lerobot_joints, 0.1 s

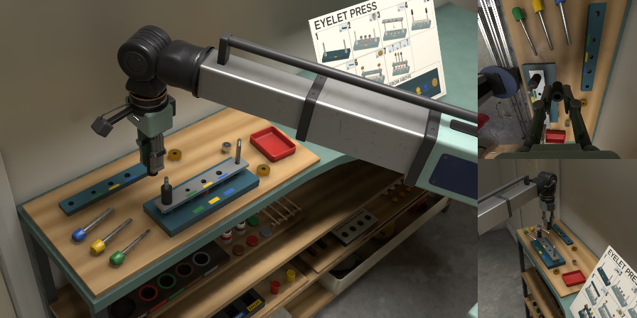R joints -27 94 151 151 0 -94 -63, 723 349 132, -1 0 -100, 100 0 -1, 20. Torso joints 641. Camera 59 795 842, 53 -54 -66, -67 -74 7
{"j1.pos": -27.4, "j2.pos": 93.6, "j3.pos": 150.9, "j4.pos": 150.9, "j5.pos": 0.0, "j6.pos": -94.2, "j7.pos": -62.6, "grip.pos": 21, "t1.pos": 641.2}

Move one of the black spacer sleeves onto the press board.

{"j1.pos": -29.7, "j2.pos": 90.0, "j3.pos": 164.6, "j4.pos": 164.6, "j5.pos": 0.2, "j6.pos": -90.3, "j7.pos": -60.4, "grip.pos": 11, "t1.pos": 641.2}
